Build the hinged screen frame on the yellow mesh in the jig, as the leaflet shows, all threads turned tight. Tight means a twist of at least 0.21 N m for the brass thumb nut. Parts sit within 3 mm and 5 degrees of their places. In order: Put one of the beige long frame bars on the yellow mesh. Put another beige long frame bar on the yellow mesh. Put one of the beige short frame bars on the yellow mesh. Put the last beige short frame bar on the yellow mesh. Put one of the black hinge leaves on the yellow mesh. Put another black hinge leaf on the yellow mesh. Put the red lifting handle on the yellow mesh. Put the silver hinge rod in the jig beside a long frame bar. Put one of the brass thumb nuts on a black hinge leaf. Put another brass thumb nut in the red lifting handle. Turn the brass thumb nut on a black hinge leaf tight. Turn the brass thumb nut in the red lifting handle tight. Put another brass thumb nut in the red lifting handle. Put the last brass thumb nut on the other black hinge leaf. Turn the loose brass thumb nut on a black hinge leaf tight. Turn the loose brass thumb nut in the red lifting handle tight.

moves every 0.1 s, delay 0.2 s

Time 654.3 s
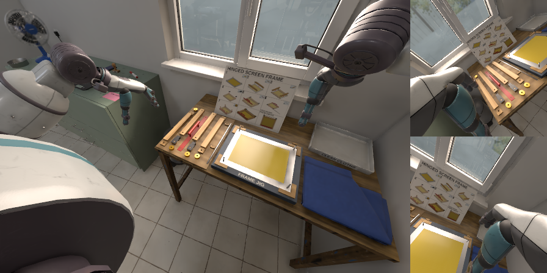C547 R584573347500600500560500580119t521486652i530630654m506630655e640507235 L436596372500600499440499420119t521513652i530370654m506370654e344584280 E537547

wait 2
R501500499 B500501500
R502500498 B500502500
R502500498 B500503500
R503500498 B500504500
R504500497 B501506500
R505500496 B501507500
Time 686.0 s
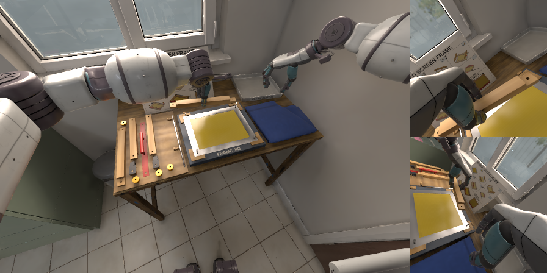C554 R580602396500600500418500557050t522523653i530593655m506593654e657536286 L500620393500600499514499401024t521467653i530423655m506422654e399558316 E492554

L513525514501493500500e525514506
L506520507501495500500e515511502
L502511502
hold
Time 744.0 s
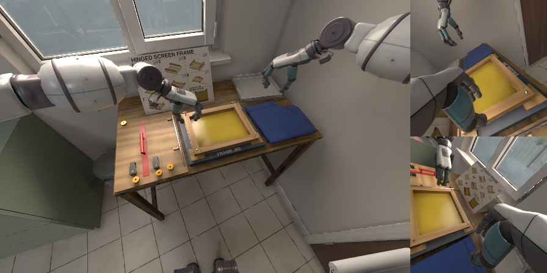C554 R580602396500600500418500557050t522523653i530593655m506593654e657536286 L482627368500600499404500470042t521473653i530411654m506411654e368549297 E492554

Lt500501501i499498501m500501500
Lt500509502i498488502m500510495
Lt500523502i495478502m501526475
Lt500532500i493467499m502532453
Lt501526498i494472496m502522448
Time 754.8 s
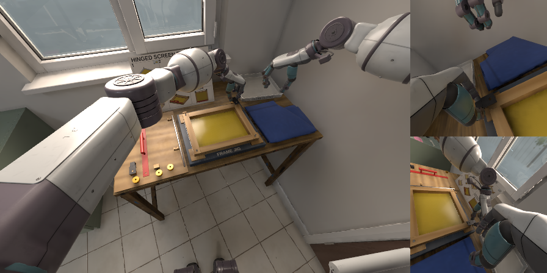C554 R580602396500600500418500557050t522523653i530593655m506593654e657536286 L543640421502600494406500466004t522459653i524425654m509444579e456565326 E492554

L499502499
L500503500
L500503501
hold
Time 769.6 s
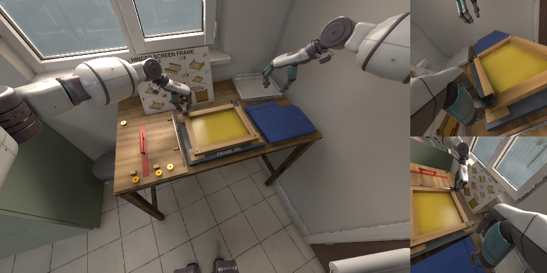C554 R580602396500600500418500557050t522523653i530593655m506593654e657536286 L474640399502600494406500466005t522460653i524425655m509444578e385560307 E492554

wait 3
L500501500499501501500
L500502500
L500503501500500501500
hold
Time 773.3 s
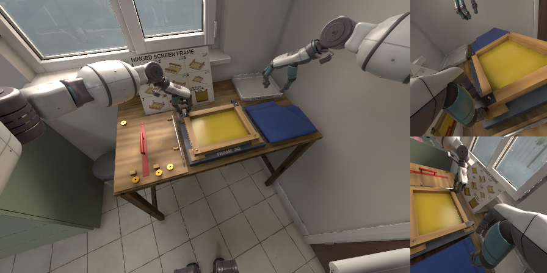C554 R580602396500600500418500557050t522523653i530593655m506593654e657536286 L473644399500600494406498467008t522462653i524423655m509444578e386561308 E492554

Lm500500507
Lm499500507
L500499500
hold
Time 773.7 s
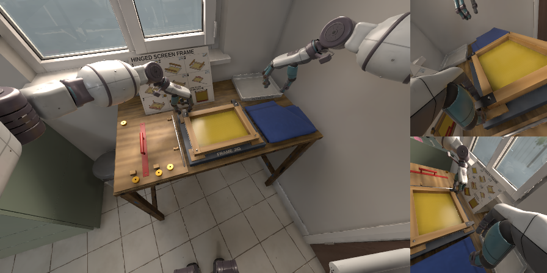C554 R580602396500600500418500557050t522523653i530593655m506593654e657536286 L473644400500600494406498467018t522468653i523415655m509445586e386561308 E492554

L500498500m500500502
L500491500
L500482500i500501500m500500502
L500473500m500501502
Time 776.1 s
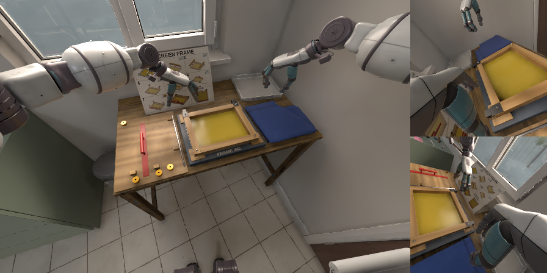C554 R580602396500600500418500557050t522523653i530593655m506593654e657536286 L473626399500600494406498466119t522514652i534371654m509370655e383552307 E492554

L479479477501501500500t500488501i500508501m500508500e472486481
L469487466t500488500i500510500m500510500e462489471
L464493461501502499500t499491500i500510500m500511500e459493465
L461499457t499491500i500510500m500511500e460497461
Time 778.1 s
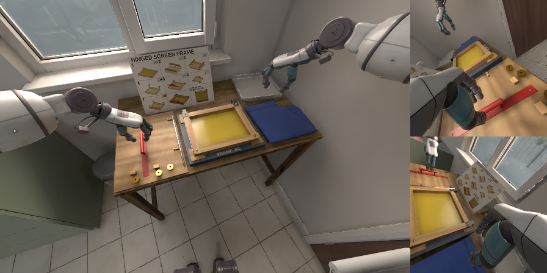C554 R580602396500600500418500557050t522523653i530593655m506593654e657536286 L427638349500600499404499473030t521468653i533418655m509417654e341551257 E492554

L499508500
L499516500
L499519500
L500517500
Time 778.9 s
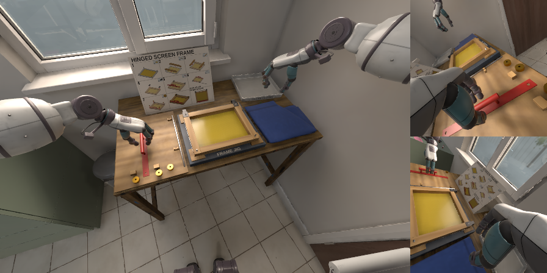C554 R580602396500600500418500557050t522523653i530593655m506593654e657536286 L427646349500600499404499473031t521467653i533417655m509417655e342555258 E492554

Lt500496500i500506500m500505500
Li500507500m500505500
Lt500496500i500507500m500505500
Lt500496500i500507500m500505500
Lt500496500i500507499m500505500
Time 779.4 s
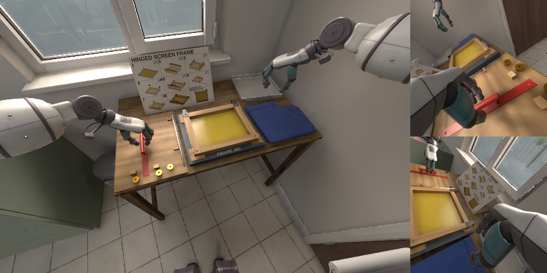C554 R580602396500600500418500557050t522523653i530593655m506593654e657536286 L427646349500600499404499473022t522464653i533423655m509421655e342555258 E492554

Lt500496500i500507499m500506500
Lt500501500i500501499m500506500
Lm500506500
Lt500492498i499504498m500502498
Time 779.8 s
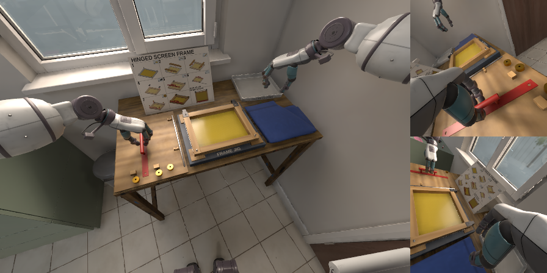C554 R580602396500600500418500557050t522523653i530593655m506593654e657536286 L427646349500600499404499473014t522462653i534428655m509427655e342555258 E492554

Lt502480494i498510497m499506496
Lt503470490i498514496m499510494
Lt503470489i497515495m499512494
hold
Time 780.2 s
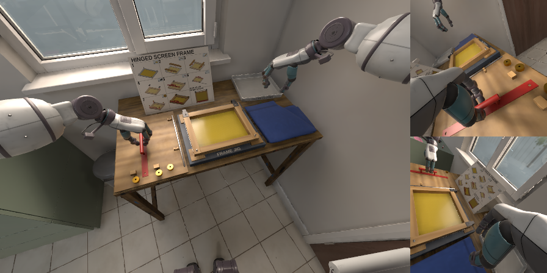C554 R580602396500600500418500557050t522523653i530593655m506593654e657536286 L427646349500600499404499473011t522461653i533430654m509429654e342555258 E492554

hold
L500488500500499500500m499513494
L501475501500497500500e495486495
L506463501501491500500
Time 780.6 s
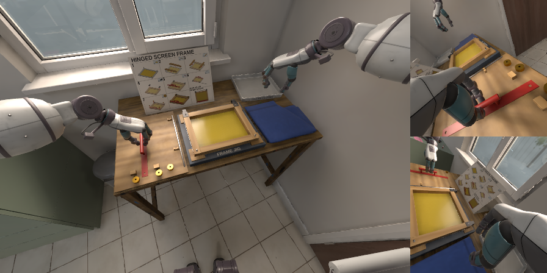C554 R580602396500600500418500557050t522523653i530593655m506593654e657536286 L427646349500600499404499473010t521460653i533430655m509429654e342555258 E492554

L513460499500485500500
L525464499500482500500
L535473499500482499500
L542483499500481499500e505490514
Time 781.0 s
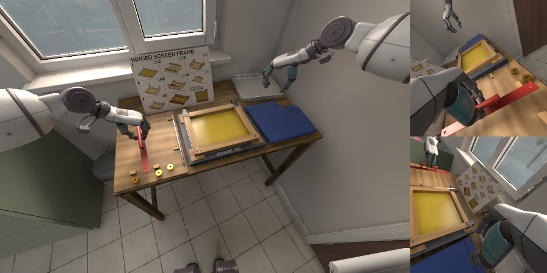C554 R580602396500600500418500557050t522523653i530593655m506593654e657536286 L430633349500600499408499461010t521460653i533430655m509429654e340549255 E492554

L544488499500481500500
L546493499500481500500
L547496499500481499500
L547499498500481499500
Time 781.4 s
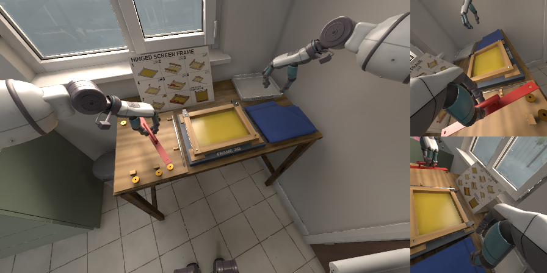C554 R580602396500600500418500557050t522523653i530593655m506593654e657536286 L446624349499600499422499437010t521460653i533430655m509429654e342544260 E492554

L546500498500481500500
L546501499500481500500e526516537
L547500500500481500500e531516540
L547500499501481500500t504472490i498516494e536518542
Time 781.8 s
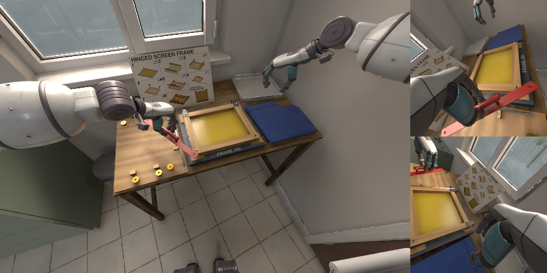C554 R580602396500600500418500557050t522523653i530593655m506593654e657536286 L465624348500600499442499418010t521460653i533430655m509429654e349549273 E492554

L546501499500481501500e541519543
L546501498500481501500e546519543
L547499499500481500500e550517542
L547502498500481500500e554518541
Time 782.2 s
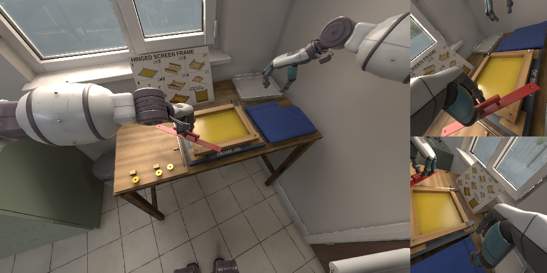C554 R580602396500600500418500557050t522523653i530593655m506593654e657536286 L484624348500600499467499406010t521460653i534431655m509429655e364557290 E492554

L546502499500481501500e559517539
L546501499500481501500e562517535
L546501499500481501500e564516531
L545503499499481501500e565515527
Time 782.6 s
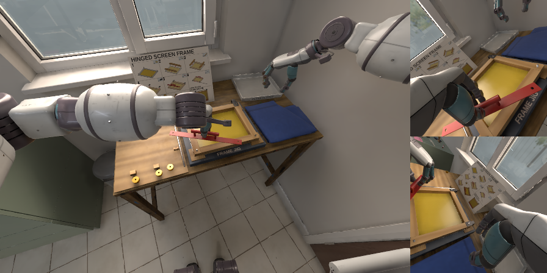C554 R580602396500600500418500557050t522523653i530593655m506593654e657536286 L505624348500600500497500400010t521460653i535431655m510429655e392566310 E492554

L542504499499483501500e561514521
L531509498500486501500e547514513
L519512499500490501500
L508509500
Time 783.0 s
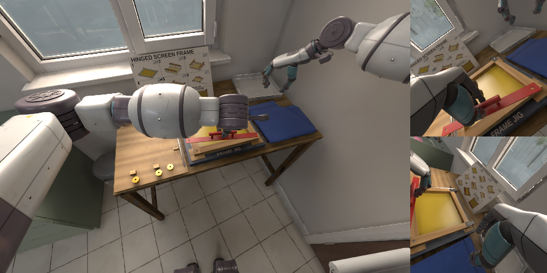C554 R580602396500600500418500557050t522523653i530593655m506593654e657536286 L523625348500600500523500403010t521460653i535431655m510429655e415572318 E492554

hold
Lt505471489i496515493
hold
L499500500500499500500
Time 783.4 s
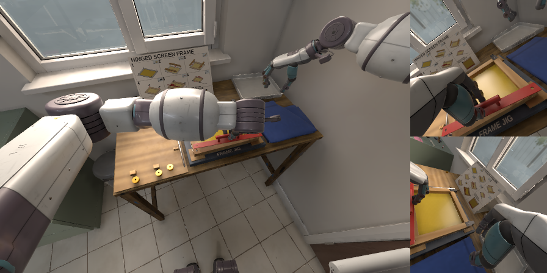C554 R580602396500600500418500557050t522523653i530593655m506593654e657536286 L527628347499600500529500404010t521460653i535431655m510429655e419574319 E492554

L498500500500496500500
L497500501500494499500
L498504501500495499500
L499508501
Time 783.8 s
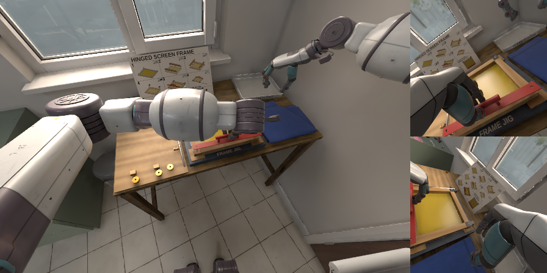C554 R580602396500600500418500557050t522523653i530593655m506593654e657536286 L526628347499600500531500405010t522460653i534431654m510429655e419574319 E492554

L500507500
hold
hold
hold
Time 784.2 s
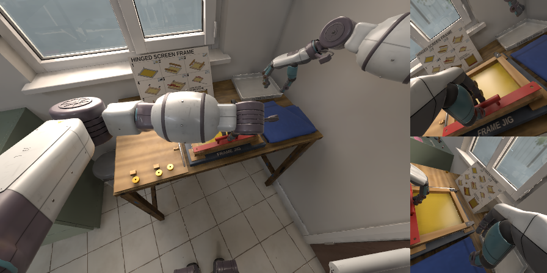C554 R580602396500600500418500557050t522523653i530593655m506593654e657536286 L526630348500600500535500406010t522460653i534431654m510429655e420577318 E492554

L500499499500500501500
hold
L501501500500501501500t506471490
L500503500
L500503500
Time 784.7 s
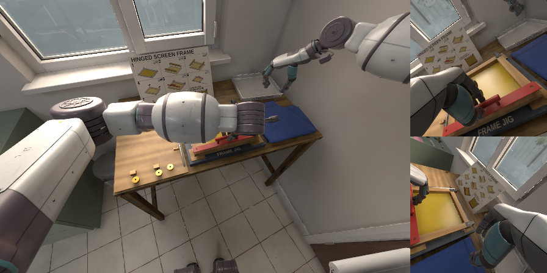C554 R580602396500600500418500557050t522523653i530593655m506593654e657536286 L526630348499600500535501406010t522460653i534431654m510429655e420577318 E492554

L500501501
L500500501
hold
L499500500
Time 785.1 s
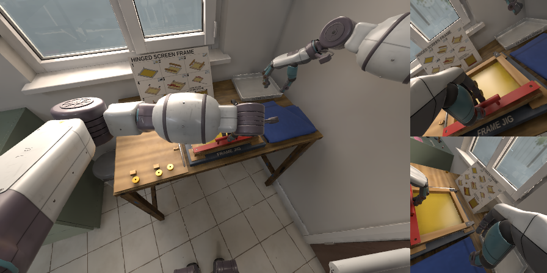C554 R580602396500600500418500557050t522523653i530593655m506593654e657536286 L526631348499600500534501406010t522460653i535431654m510429655e420577318 E492554

L499500499
L499501498i496517493
hold
L501500499
hold
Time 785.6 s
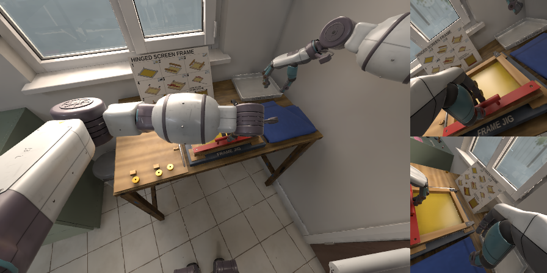C554 R580602396500600500418500557050t522523653i530593655m506593654e657536286 L526631348499600500534501406010t522460653i535431654m510429655e420577318 E492554

L501500500
L501500501
L501501501
L500501501
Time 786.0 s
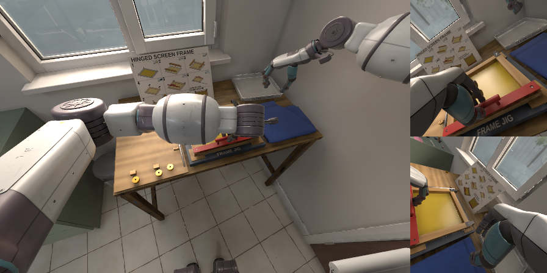C554 R580602396500600500418500557050t522523653i530593655m506593654e657536286 L526632347499600500534501406010t522460653i535431654m510429655e420577318 E492554

L499502500
L499503500e500498501
L499504500
L500504500
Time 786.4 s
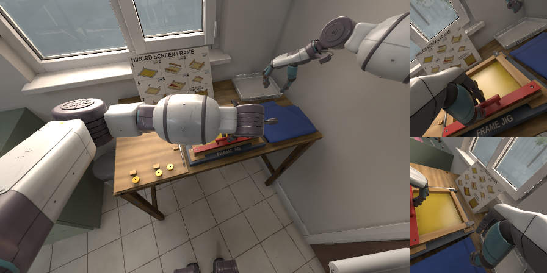C554 R580602396500600500418500557050t522523653i530593655m506593654e657536286 L526632348499600500534501406010t522460653i535431654m510429655e420578318 E492554

L500503500
hold
hold
Rt500499500i500502500m500499500
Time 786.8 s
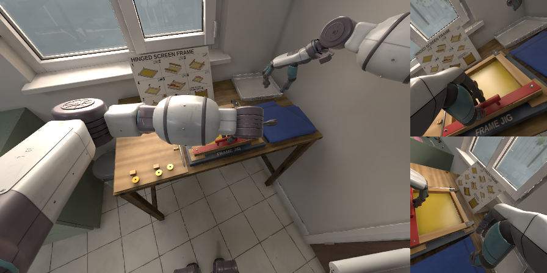C554 R580602396500600500418500557050t522523653i530593655m506593654e657536286 L526634348499600500534501406010t522460653i535431654m510429655e420578318 E492554

Rt499492502i498511502m500490496
Rt499479501i495522501m501473476
Rt500473500i493530498m502465453
Rt500473497i494521497m502475447
Rt501483497i497514497m501491467
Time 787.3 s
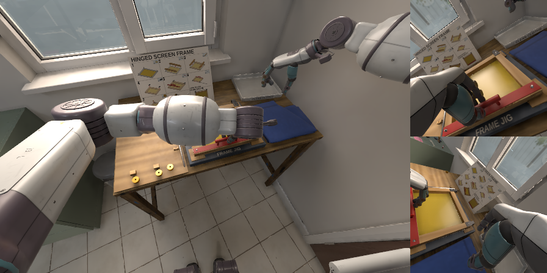C554 R580602396500600500418500557062t521509655i526610657m507572639e657536286 L526634348499600500534501406010t522460653i535431654m510429655e420577318 E492554

Rm501499487
Rm500499496
hold
R493501500500498500500t500503501i500497501m500499498 L500501500t503485496i497509497m499506497
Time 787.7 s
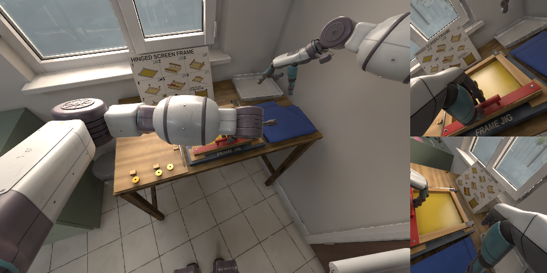C554 R580602396500600500418500557085t522487652i522629653m508555595e657536286 L526634348499600500534501406010t522460653i535431654m510429655e420577318 E492554

R481503501500496500500t500507501i500494502 Lt500499500i500501500m500501500
R468506502500494500500t500510501i500491501 Lt500501500i500499500m500499500
R457509503500492500500t499511500i499490501
R450510503500490500500t499510500i499490500e479501529 Li500499500m500499500
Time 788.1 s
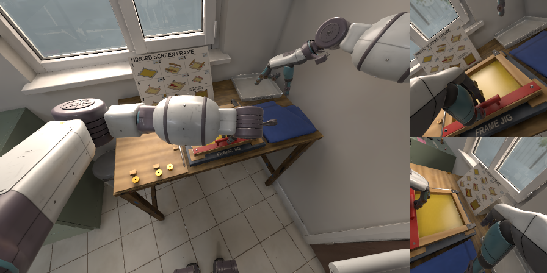C554 R574603396500600500416500554077t522492653i522625654m508554593e656537288 L526634348499600500534501406012t522462654i534430655m510428655e420578318 E492554

R447511502500490500500t500510500i500490500e476501531 L500500500t501500500i500499500m500499500
R445510503501490500500t500511500i500489500e474503531 L500492500t501504500i500494500m500494500
R445512502500489500500t500510498i500489496e471506532 L500480500t500507499i500488499m500490499
R445512502500489500500t501510492i501490491e469506531 L493474496499503501500t500501500i500495500m500497500
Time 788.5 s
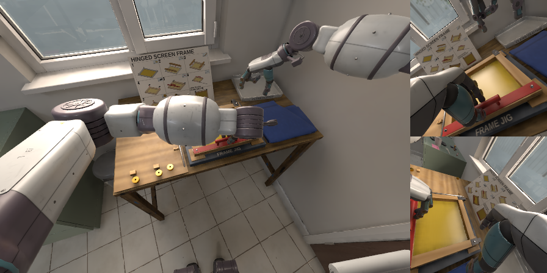C554 R554607397500600500409500542057t521505653i521611655m508554593e648537299 L526634347499600500535501406015t522463654i535428655m510427655e420578318 E492554

R445513502500490501500t502511485i502491486e468507530 L481476489499509501500i499498500m500499500
R445512503501490501500t503510482i503491484e467508529 L467482480499513501500t500496500
R444514501500489500500t501507488i502491490e464510529 L457491473498516502500t499497500
R444512502500489500500t501506494i502491495e461510528 L453495471498517502500
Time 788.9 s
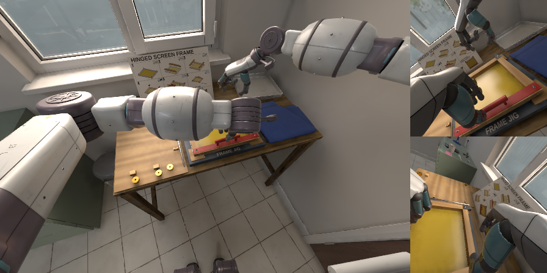C554 R530612399500600500404500528034t523520642i523596643m508554593e634540313 L520624345498600500527500404024t522465654i534421655m510421655e415572318 E492554

R445513502501489500500t500508498i501490499e459511527 L452498471498517502500
R446516502501490500500t500509500i501489500e457512525 L452501471498517502500t500499500
R447517502500490500500i501495500e455514523 L453503471497517502500
R447515503500489501500t500506500i501495500e453513522 L453508471497516502500
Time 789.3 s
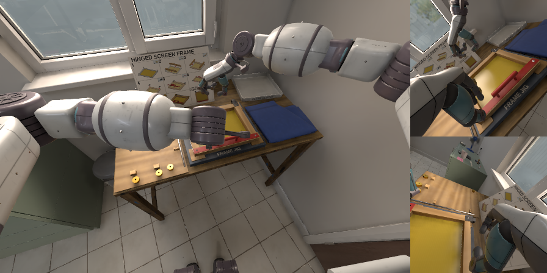C554 R505619399500600500401500510017t524531633i526582635m508554593e614546327 L499623331494600498500498400021t521463654i534421654m510421655e386565306 E492554

R447519502500489500500t500502500i500499500e451515520 L455517472498516502500
R447520502501490500500t501499498i501494498m500500498e450516517 L460528475498517503500
R447518503501490500500t500497500i500499500m500501500e448516514 L468537481498517502500
R449523502501489500500t500501500e445518512 L479544487497516502500
